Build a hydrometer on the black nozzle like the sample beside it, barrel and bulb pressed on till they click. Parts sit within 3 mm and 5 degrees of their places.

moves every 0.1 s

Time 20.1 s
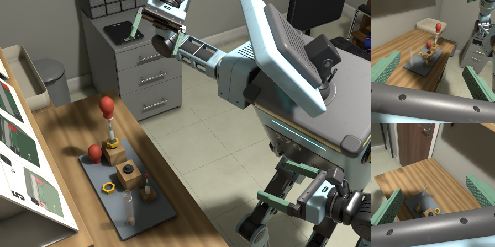C542 R478658500475542413409458506110e486703584 L549682407424520561563507577110e630737366

hold
B500499500
B500495499
B501491498
B502486497
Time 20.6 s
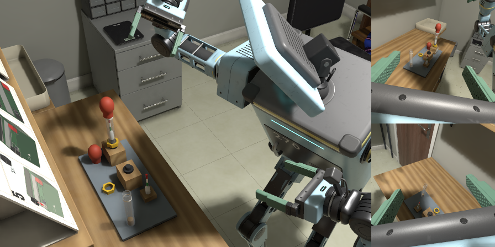C542 R477658501474542413409458507110e485703585 L547682408424520561564507577110e628737368

B502482497
B502477496
B502474495
B502471494
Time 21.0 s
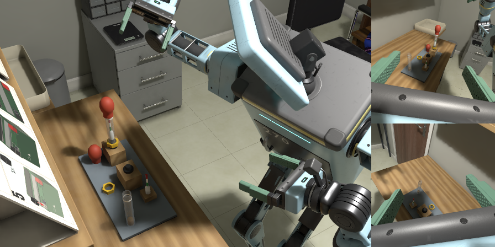C542 R469658509473542413409458508110e478703593 L538682415424520562565507576110e619737373

B503469494
B503466493
B503465493
B503463493
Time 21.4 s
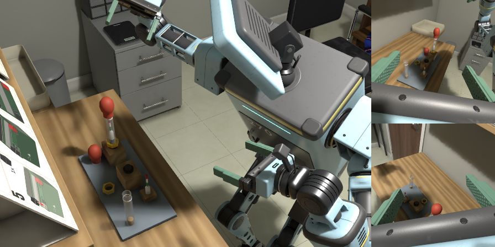C542 R458658521471542414410458510110e469703604 L525682426426520564566507575110e605737382

B504463493
B504463493
B503464493
B503465493
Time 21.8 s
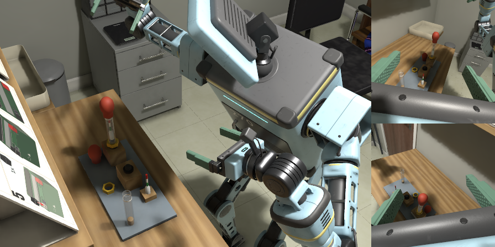C542 R445659534470542414410458512110e458703617 L510682437427520565568507573110e589737392

B503467493
B503469494
B502472495
B502475495
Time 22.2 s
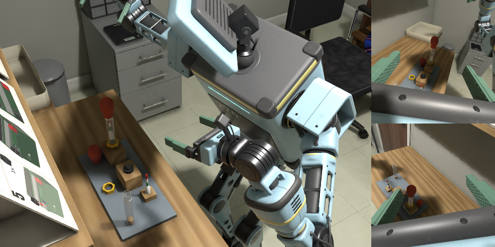C542 R435659546468542415410458513110e450703629 L498682448428520567569507572110e576737401

B502479496
B502483497
B501488498
B501492498
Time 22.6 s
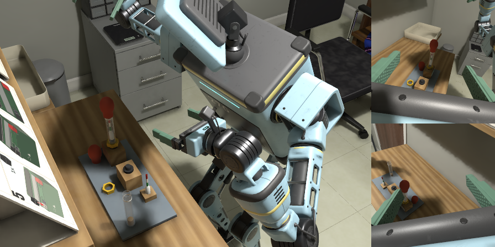C542 R429659552467542415410458514110e445703635 L492682454429521567570507571110e569737406

hold
hold
hold
hold
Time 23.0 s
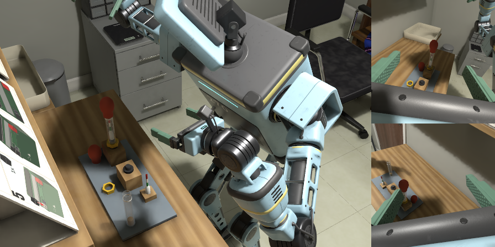C542 R429658553467542415410458514110e444703636 L491682455429520568570507571110e568737407

hold
L491509504498497497462
L482518507495494494500
L476524508493491492500
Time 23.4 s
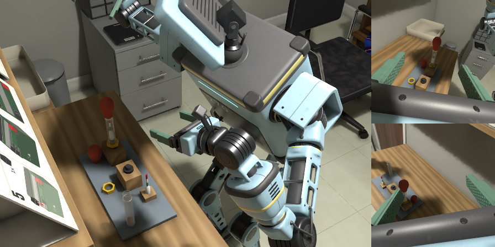C542 R429658553467542415410458514110e444703636 L487686456427526564567506574087e567736407

L474528509492489490500
L474530509492488489500
L475528509493488488500
L477527508493488488500
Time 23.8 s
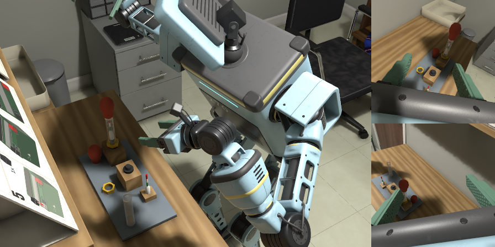C542 R429658553467542415410458514110e444703636 L476698460424544547555505584072e561731406

L479526507493487488500
L480525507494488487500
L481524507494488487500
L481524507495488487500
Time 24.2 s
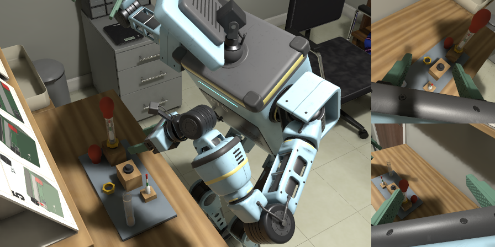C542 R429658553467542415410458514110e444703636 L467709463427562529539504592072e551725409

L482524507496488486500
L482524507496488486500
L482524508496488486500
L483524508497489486500
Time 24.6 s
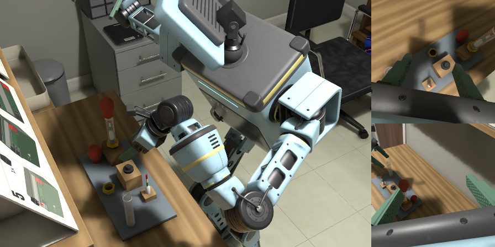C542 R429658553467542415410458514110e444703636 L458720466439578512523503597072e538721415

L483524508498489486500
L483525508499488486500
L482526509499488486500
L482528510500489486500
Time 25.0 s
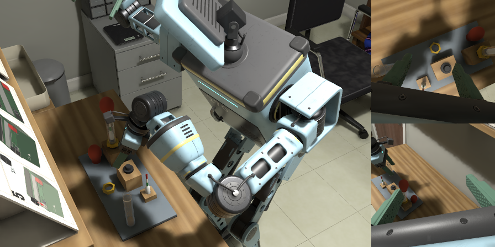C542 R429658553467542415410458514110e444703636 L451731470456590501505501600072e526718424

L483530510500489487500e479492522
L484532508501490487500e483494520
L486532506501490488500
L490529504501493491500
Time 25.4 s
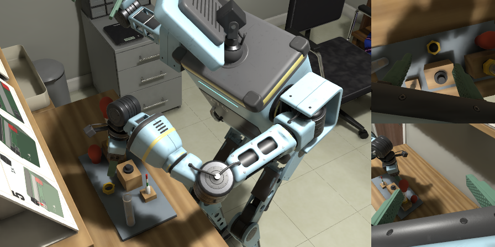C542 R429658553467542415410458514110e444703636 L443745473475597497490500599072e518717434

L495521501501496495500
L498511500
hold
hold
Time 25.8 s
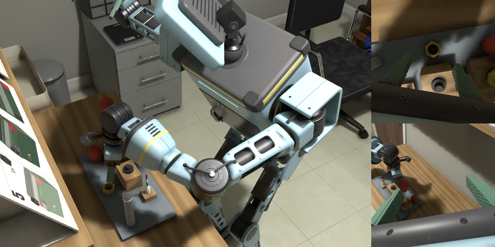C542 R429658553467542415410458514110e444703636 L442751474480598497486500599072e516718437

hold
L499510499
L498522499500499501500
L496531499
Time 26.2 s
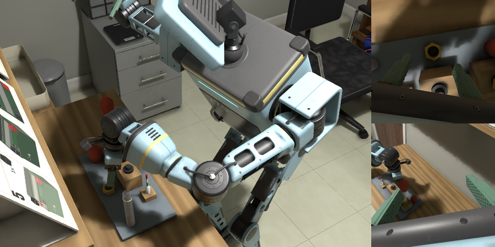C542 R429658553467542415410458514110e444703636 L441757473479598497485500599072e517721437

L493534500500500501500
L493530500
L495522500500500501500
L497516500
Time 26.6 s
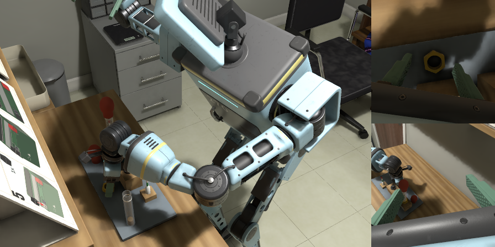C542 R429658553467542415410458514110e444703636 L439769473478598497485500599072e518727439

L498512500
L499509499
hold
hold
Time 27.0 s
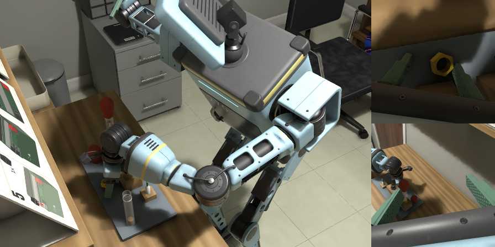C542 R429658553467542415410458514110e444703636 L438770474477597499486498599072e518728439

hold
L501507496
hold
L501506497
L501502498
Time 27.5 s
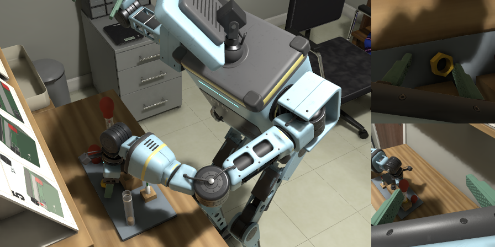C542 R429658553467542415410458514110e444703636 L438770474477597499486498599072e518728439

L502495499
L504481500
L506469504
L506465510499501499500
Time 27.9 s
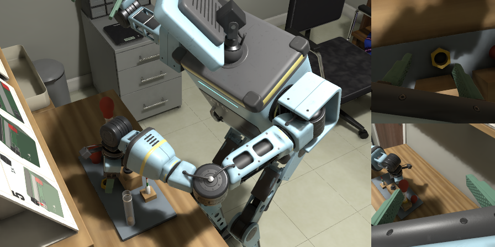C542 R429658553467542415410458514110e444703636 L439763475478597497485499599072e517724438

L503476513
L499497509499501499500
L497512504499501499500
L498510501
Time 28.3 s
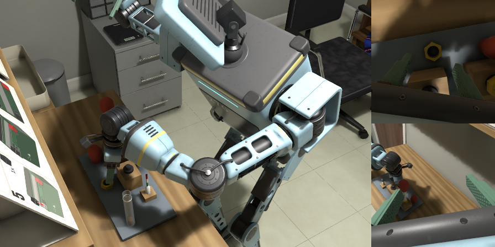C542 R429658553467542415410458514110e444703636 L440759479479598496487501599072e515722441

hold
hold
L497510498
L494519497501500501500
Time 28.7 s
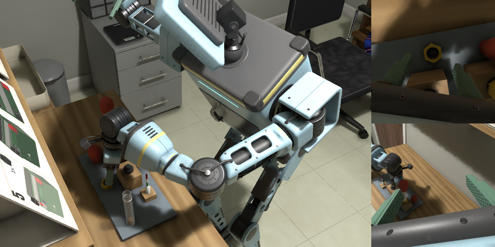C542 R429658553467542415410458514110e444703636 L439762478479598496487501599072e515723441

L494522499
L495519499
L496516500
L497513500
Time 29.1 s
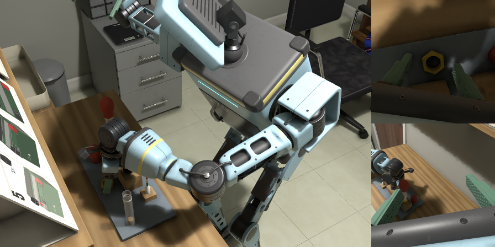C542 R429658553467542415410458514110e444703636 L437770478478598497487500599072e515726442

hold
L500502500
hold
hold
L500500500501500500460
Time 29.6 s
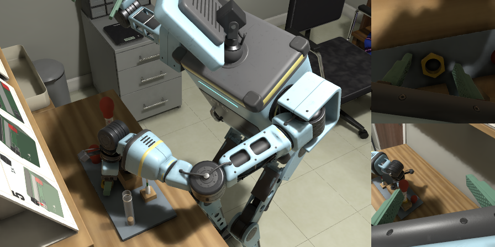C542 R429658553467542415410458514110e444703636 L436772478478598497487500599072e515727443

L500500500501500500460
L500500500500500500462
hold
hold
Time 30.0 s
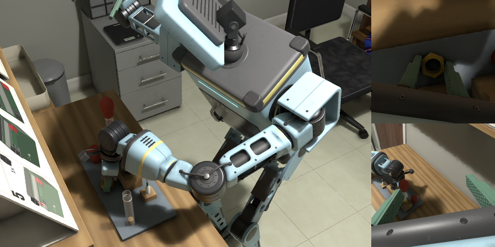C542 R429658553467542415410458514110e444703636 L436772478478598497487500599040e516727443

hold
L500498500
L500489500
L501477500
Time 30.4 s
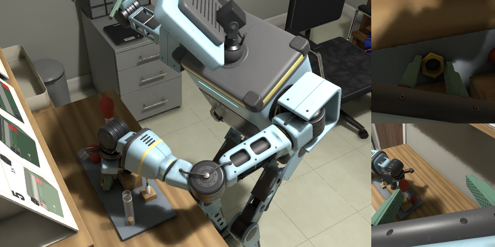C542 R429658553467542415410458514110e444703636 L436769478478598498487500599040e515726442

L504465499
L508459499
L519460502
L529467505500499500500
